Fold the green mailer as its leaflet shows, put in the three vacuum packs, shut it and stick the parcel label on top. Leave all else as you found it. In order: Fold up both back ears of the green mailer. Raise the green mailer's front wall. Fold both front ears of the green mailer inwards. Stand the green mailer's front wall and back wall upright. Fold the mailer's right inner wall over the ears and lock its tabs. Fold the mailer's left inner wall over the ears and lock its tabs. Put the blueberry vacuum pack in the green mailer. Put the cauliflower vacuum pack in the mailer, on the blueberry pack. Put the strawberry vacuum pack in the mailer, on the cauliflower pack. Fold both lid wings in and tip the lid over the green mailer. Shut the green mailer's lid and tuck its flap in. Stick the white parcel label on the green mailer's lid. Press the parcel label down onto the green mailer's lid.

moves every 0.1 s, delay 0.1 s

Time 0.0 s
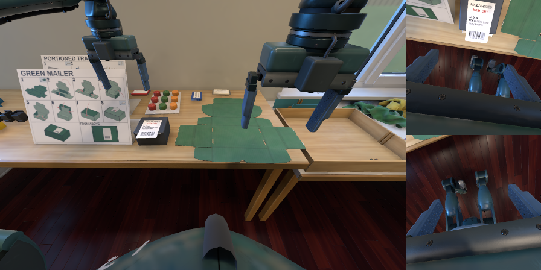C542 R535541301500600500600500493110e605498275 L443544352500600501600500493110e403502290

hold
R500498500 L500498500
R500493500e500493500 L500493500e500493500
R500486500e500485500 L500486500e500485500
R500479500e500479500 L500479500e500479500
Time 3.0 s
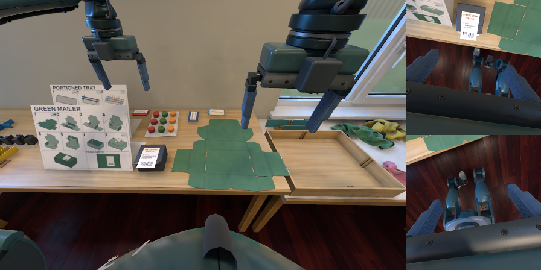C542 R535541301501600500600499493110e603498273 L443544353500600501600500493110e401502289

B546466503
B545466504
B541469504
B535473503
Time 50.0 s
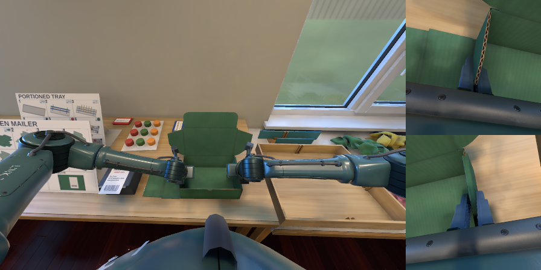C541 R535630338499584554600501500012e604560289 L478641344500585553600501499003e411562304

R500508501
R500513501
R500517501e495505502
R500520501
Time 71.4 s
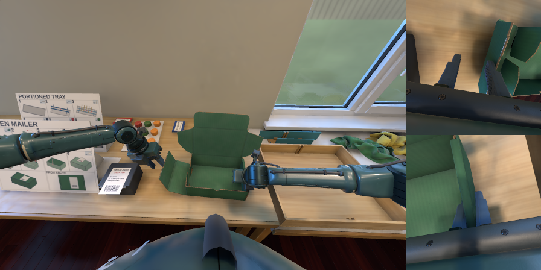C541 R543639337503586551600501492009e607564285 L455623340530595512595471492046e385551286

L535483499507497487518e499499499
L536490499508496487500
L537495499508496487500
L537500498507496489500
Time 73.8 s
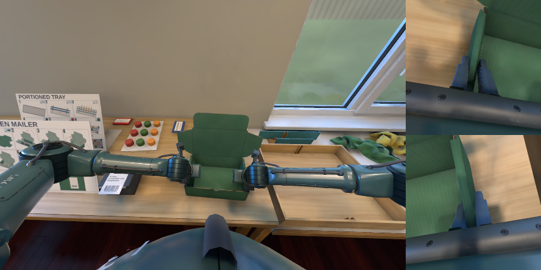C541 R543639337503586550600501492009e607564286 L486632340507584554600497491016e410568301

L492511501
L492516501
L491522501
L491528501
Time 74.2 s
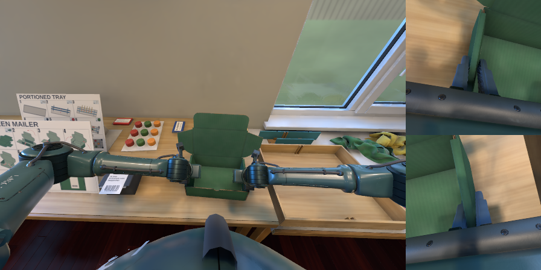C541 R544639337503586550600501492009e607564286 L486632341508583555600497491016e410569302

L490533500
L489535499
L488536498
L487537498
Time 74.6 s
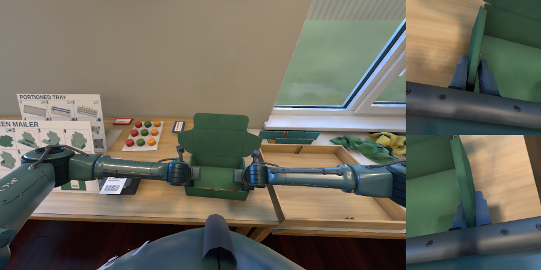C541 R544639337503586550600501492009e607564286 L486635341509582557599496490019e410571301

L487535498
hold
hold
hold
L491517498494498506510e505499504
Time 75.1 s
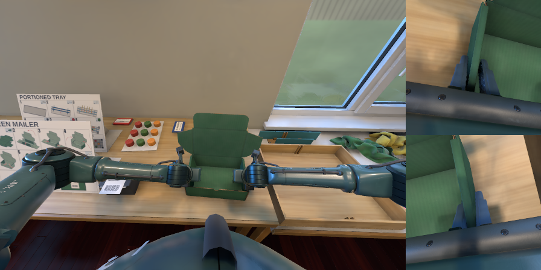C541 R543639337503586550600501492009e607564286 L486636341509581557599495490019e410572300

L495507499494498506509e507496506
L497506500e507497505
L500502502499500502472
L497504501
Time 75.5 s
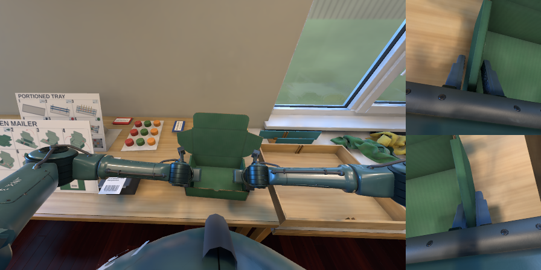C542 R544639336503586550600501492009e607563285 L486638340505584554600499492028e412571301

L492502502
L492501502
L494500501
hold
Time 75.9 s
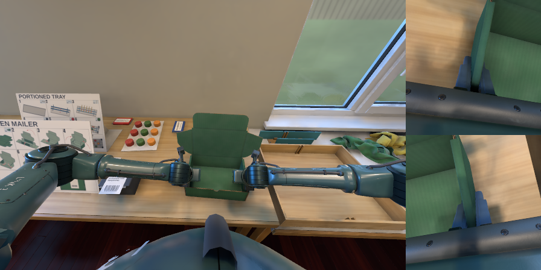C541 R543639336503586550600501492009e607564285 L485638340504584554600500492009e411570301

L495499502
L496499502
L497500502
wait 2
L499505501499500499507
L501509500
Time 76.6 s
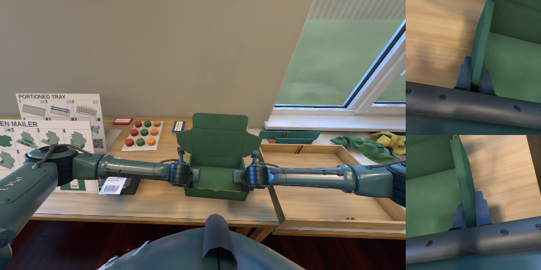C541 R543639336503586550600501492009e607564285 L485638340503584554600501492009e411570301

L500513500499500500500
L499516499499501502507
L498517499499500504500
L497516499499500506500
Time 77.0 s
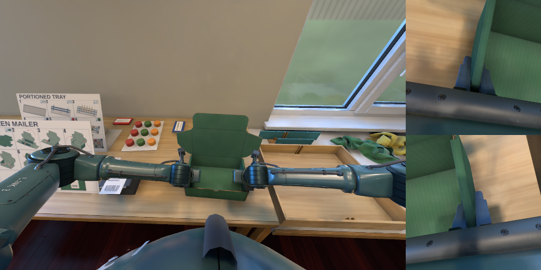C541 R543639336503586550600501492009e607564286 L485639340503584554600501492010e412571301

L498514499500500504507
hold
hold
R501498499 L498502500500500499490
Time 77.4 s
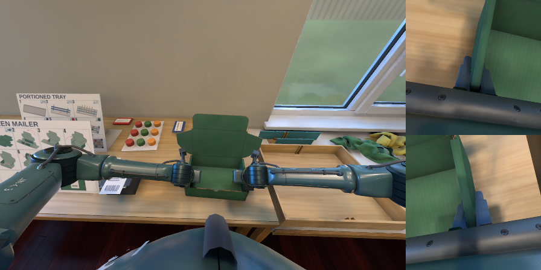C541 R543639337503586550600501492009e607564286 L485640340501585553600504491010e413572302

R499490497504501498525 L499491501500500496524
R498486498 L498487502
R497485499502500499500 L499485500500500499500e496490502
R499479497497500500500 L499480496496500501500e497485505
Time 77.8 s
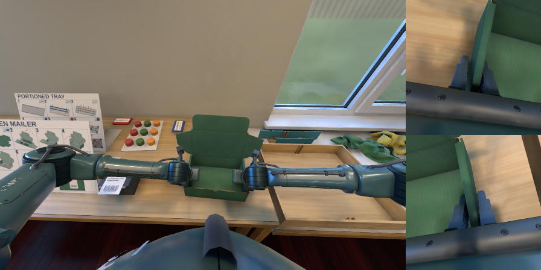C542 R542636335505585552600500491021e607563285 L484637340505585553600500491023e410570300

R498470494493500501500e505478504 L500470493493500501500e496480506
R498464492491500501500 L500464491491501501500
R500465490490500501500 L496464491491500501540
R513474484486500501500 L478469497493496501540
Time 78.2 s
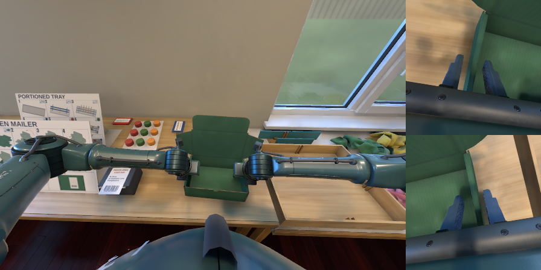C542 R542625333504589546600500491034e609556286 L484626337504589546600500491034e409563302

R527484478483499501500 L458474503496493501540
R536492475481499502500 L447478506498491500539e459480477
R538496475480500502500 L445480506499491500500e461479474
R540498476480500502500 L445481506499490500500
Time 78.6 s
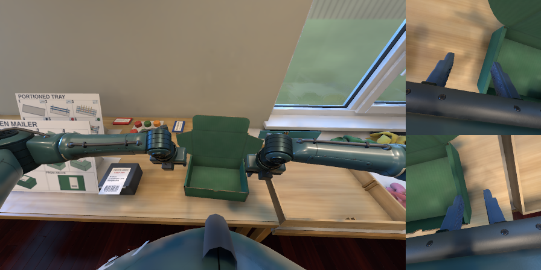C542 R551617324503597525600499492034e617549280 L470614337501592540600500499067e397555297

R538498479482499501500 L444481506498491500500
R525499487488499501500 L444481505498491500500
L444481504498491501500
L445481504499490501500
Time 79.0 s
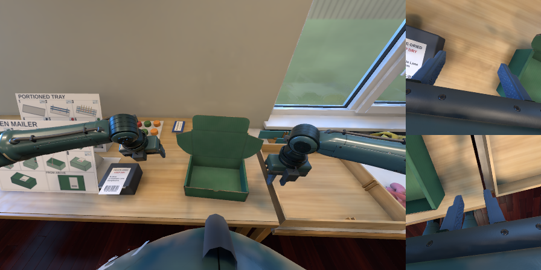C542 R565616316500600501600500493034e624547271 L447606339496593537599499513088e383549284

L445480504499490500500
L445480503498490500500
L445480503498491500500
L445479503499491500500
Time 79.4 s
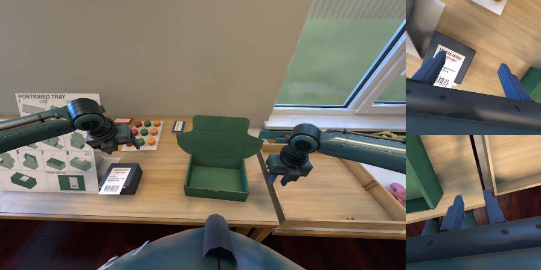C542 R566616316500600500600500493034e624547271 L424597340491594534596500526088e374544270

L445479502499491500500
R500500500 L445479501499490500500
L445479501498490500500
L445478501498491500500
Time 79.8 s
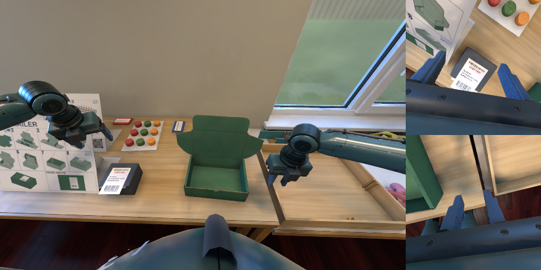C542 R566616316500600500600500493034e624547271 L401588340488594531592499539088e370541259

L446478501499491500500
L446478500499490500500
L446478499499490500500
L446477499499491500500
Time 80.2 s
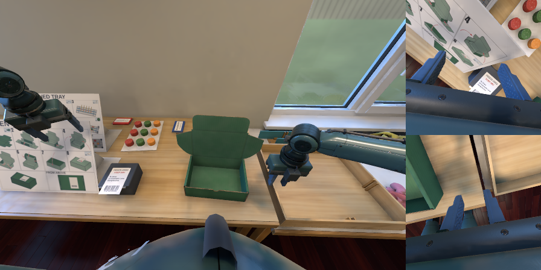C542 R566616316500600500600500493034e624547271 L378579340484595527586500551088e369540254

L445477499499491500500
L446478498499491500500
Re500500501 L446479497499490500500e502494510
L445481496499490500500
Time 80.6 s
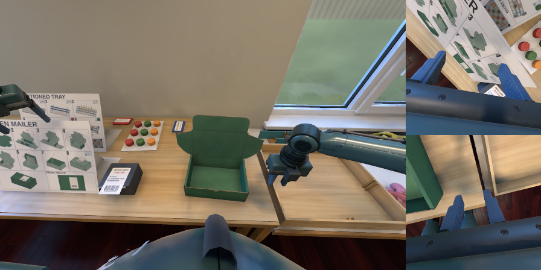C542 R566616316500600500600500493034e624547271 L355570339482596523579499562088e369539255

L448483496499491500500
L467490497499495500500
L487496499
hold
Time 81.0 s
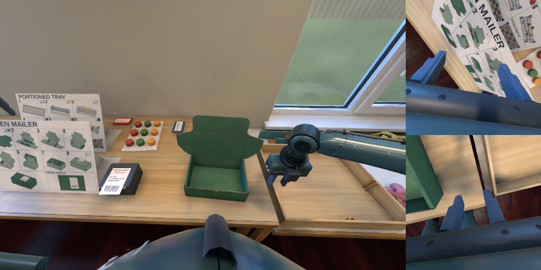C542 R566616316501600500600499493034e624547271 L336563337482596519571499571088e371537260

hold
L500501501
R500505500e500502501 L500506501e500504499
R500513500e500510501 L500514500e500512499
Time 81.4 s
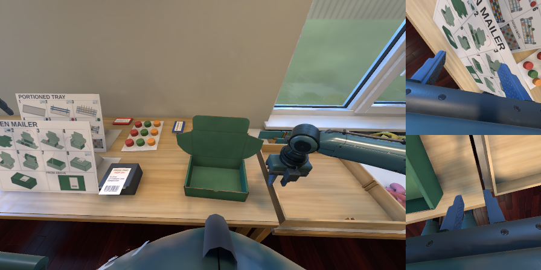C542 R566616316501600500600500493034e624547271 L336563337481596519571500571088e371537261

R500521500e500520501 L500521500e500521499
R500524500e500525500 L500524500e500525500
R500523500e500524500 L500523500e500524500
R500517500e500518500 L501517500e500518500
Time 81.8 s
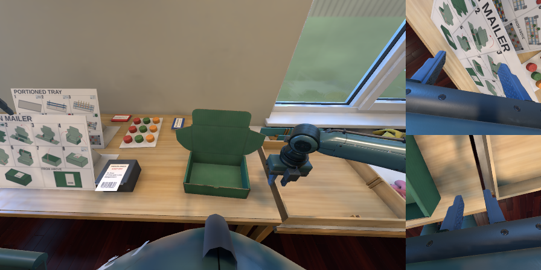C542 R566616316500600500600500493034e624546271 L336563337481596519571500571088e371536260

R500509500 L500508500e500510501
R500502500 L500502500e500503501
Le500499499
hold
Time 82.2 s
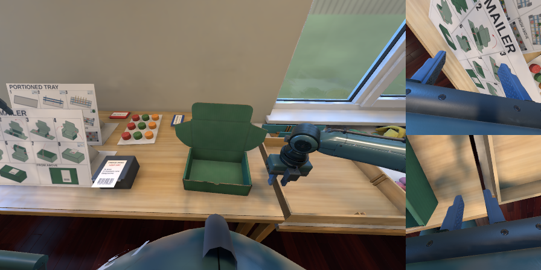C542 R566616316501600500600500493034e624546271 L336563337481596519571500571088e371536261

hold
hold
B500501495
B500502486
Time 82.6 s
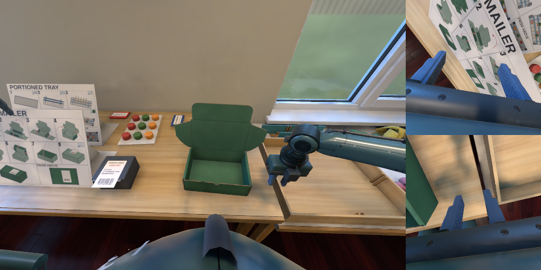C542 R566616316500600500600500493034e624546271 L336563337481596519571500571088e371536260

B500504474
B500505462
B501507452
B501509443
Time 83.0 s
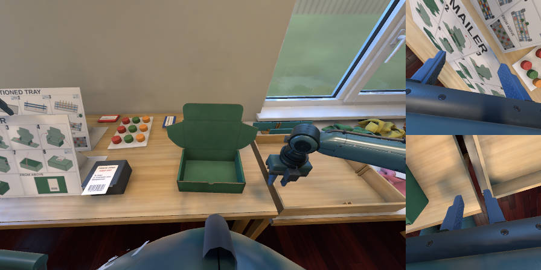C542 R566616316501600500600499493034e623546274 L336563337481596519571500571088e370536258

B501510435
B501510428
B501511423
B501512420
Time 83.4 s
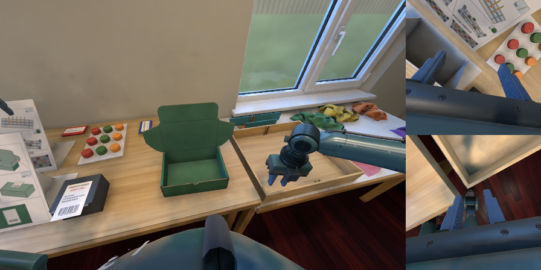C542 R566616316500600500600500493034e623546275 L336563337481596519571500571088e370536257

B501512418
B501512418
B501512419
B501511423
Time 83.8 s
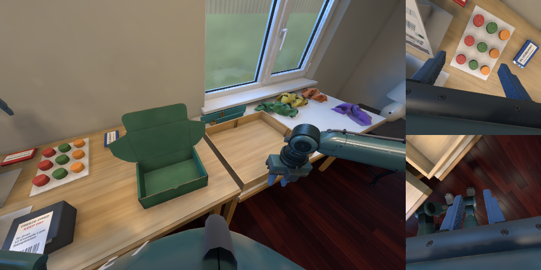C542 R565616316500600500600500493034e623546275 L336563337481596519571500571088e370536256

B501510429
B501509435
B501509443
L500500500 B501507452
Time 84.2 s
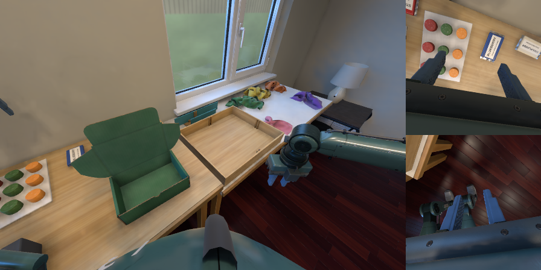C542 R565616316500600500600500493034e623546274 L336563337481596519571500571088e370536258

B500506462
B500504473
B500502485
hold
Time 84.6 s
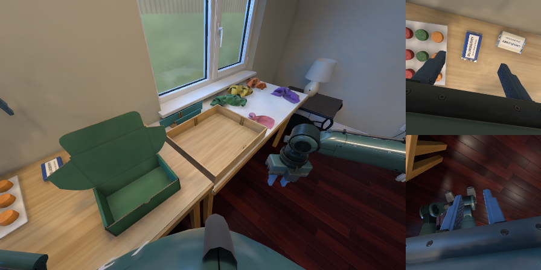C542 R565616316500600500600500493034e623546272 L336563337481596519571500571088e370536260

hold
hold
hold
hold
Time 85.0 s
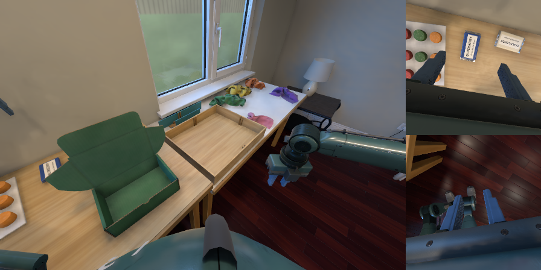C542 R566616316500600500600500493034e624546271 L336563337481596519571500571088e371536260

L500519500
L501539501
L500549501
L501548501
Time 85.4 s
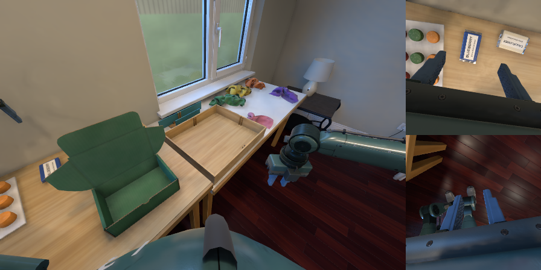C542 R566616316501600500600500493034e624546271 L336574337480596519571500571088e370538258

L502547500
L501547500
L501548501
L501548501
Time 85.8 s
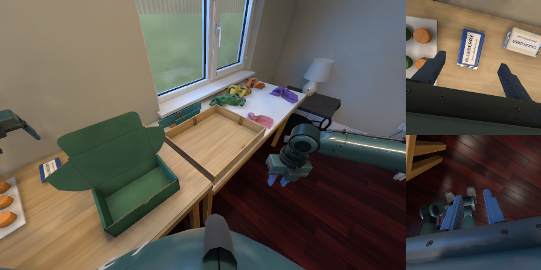C542 R566616316500600500600500493034e624546271 L336593338480596519571500571088e369541255

L501547501
L501544500
L501528500
hold
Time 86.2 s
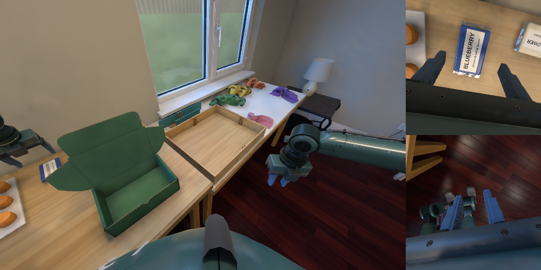C542 R566616316500600500600500493034e624546271 L336612338480596519571501571088e370544257

L500500500
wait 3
L499500500
L499499500
L499500500
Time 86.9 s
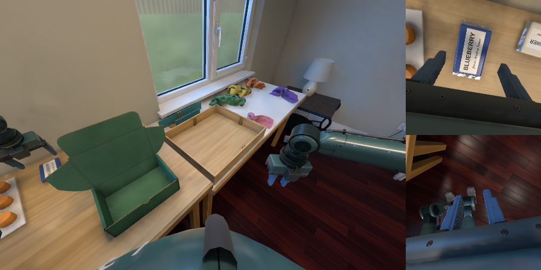C542 R566616316500600500600500493034e624546271 L336613338480596519571500570088e370544257

hold
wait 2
L500514499500499499500
L500529499
L499536499
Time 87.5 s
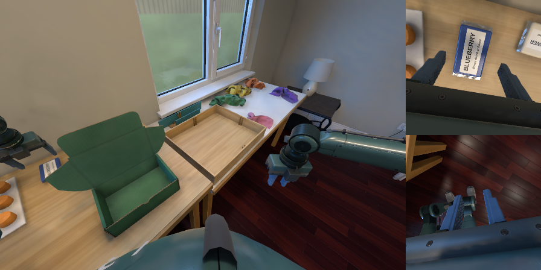C542 R565616316500600500600500493034e624546271 L336615338481596519571500571088e370545258

L500532500
L500525500e503505509
L501518500
L500508500
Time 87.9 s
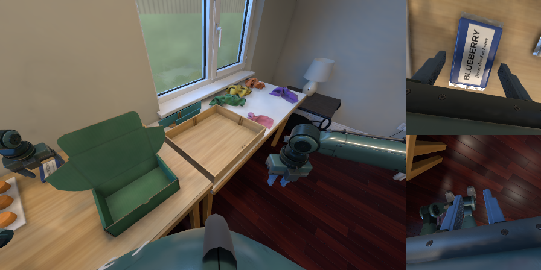C542 R566616316501600500600500493034e624546271 L336628337481596519570500571088e371548261

L500503499
hold
L500500500500500500477
hold
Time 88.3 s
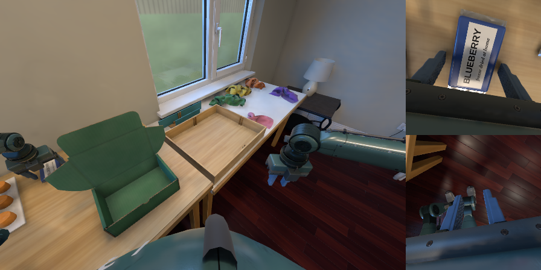C542 R566616316501600500600500493034e624546271 L336630337481596519570500571088e371548262

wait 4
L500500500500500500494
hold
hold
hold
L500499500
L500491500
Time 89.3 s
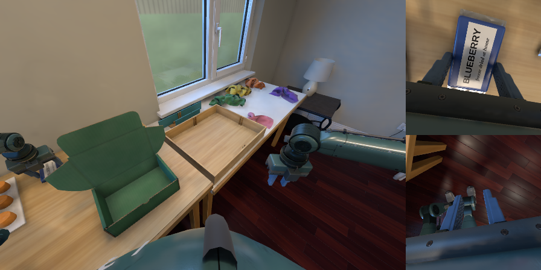C542 R566616316501600500600500493034e624546271 L336630337481596519570500571069e371548262

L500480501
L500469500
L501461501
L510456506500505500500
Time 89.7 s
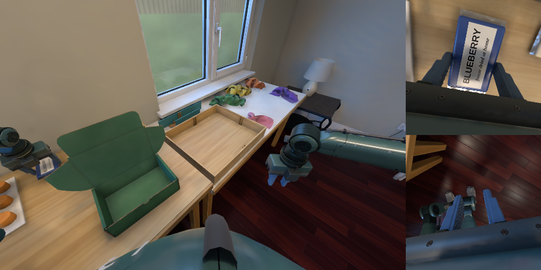C542 R566616316501600500600499493034e624546271 L336623338481596520570500571070e371546260

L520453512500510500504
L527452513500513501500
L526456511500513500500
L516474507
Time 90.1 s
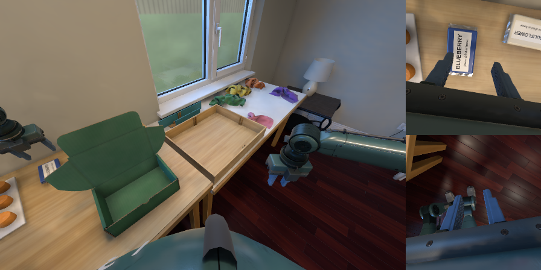C542 R566616316501600500600499493034e624546271 L343604341483596522578500562064e369543257

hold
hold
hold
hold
